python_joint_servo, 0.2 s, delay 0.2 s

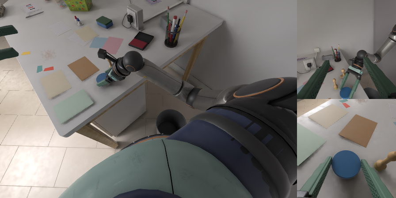R joints 26 20 -33 113 -149 74 6, 505 -45 785, 58 47 -67, 63 -78 -1, 68. L joints 54 33 -22 82 126 -83 123, 484 107 1046, -8 -99 -7, -100 8 -3, 80. Torso joints 223. Camera 95 -35 1225, 40 -26 -88, -53 -85 0
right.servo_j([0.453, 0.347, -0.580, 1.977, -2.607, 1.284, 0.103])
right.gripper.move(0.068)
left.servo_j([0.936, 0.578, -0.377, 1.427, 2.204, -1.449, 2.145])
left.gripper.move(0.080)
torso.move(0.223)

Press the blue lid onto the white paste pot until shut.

right.servo_j([0.441, 0.349, -0.584, 1.967, -2.613, 1.263, 0.098])
right.gripper.move(0.080)
left.servo_j([0.935, 0.578, -0.377, 1.427, 2.204, -1.449, 2.144])
